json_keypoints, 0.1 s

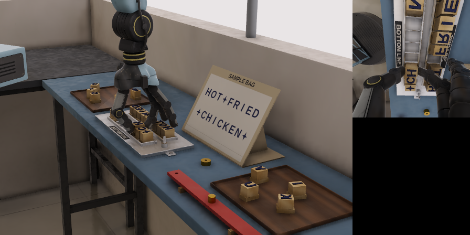R 419 -269 48, 3 -2 -100, 85 -53 3, 24, tips 0 -25 175, 30 97 176, 0 23 177, -30 95 176. Camera -700 -1039 535, 82 47 -33, 50 -87 0
{"arm": {"points": [416.1, -266.8, 167.7, 400.7, -257.4, 47.0, 438.2, -280.8, 48.5], "thumb": [0.0, -24.7, 175.1], "index": [30.3, 97.2, 175.7], "middle": [0.0, 22.8, 177.4], "ring": [-30.3, 95.1, 176.2]}}

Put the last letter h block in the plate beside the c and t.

{"arm": {"points": [416.5, -265.5, 162.6, 407.3, -260.0, 42.1, 432.4, -275.6, 43.1], "thumb": [0.0, -12.7, 171.5], "index": [30.3, 96.8, 175.9], "middle": [0.0, 5.6, 171.8], "ring": [-30.3, 94.8, 176.3]}}
